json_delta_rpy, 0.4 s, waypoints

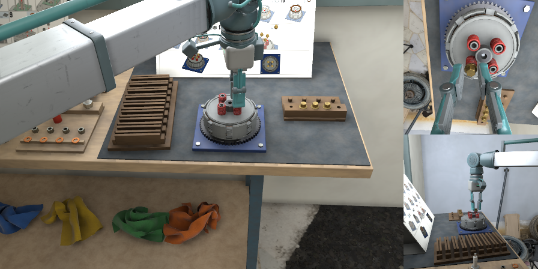R 644 -523 105, 1 0 -100, 99 16 1, 20. Base. Camera -12 -528 581, 74 10 -66, 9 -99 -5

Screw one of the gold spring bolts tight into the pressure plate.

{"arm": {"position": {"x": 0.2, "y": -0.1, "z": -0.1}, "rotation": {"roll": 0.0, "pitch": 0.0, "yaw": 0.5}, "grip": 0.00}, "base": {"forward": -0.1, "left": 0.0, "turn_left": 0.0}}
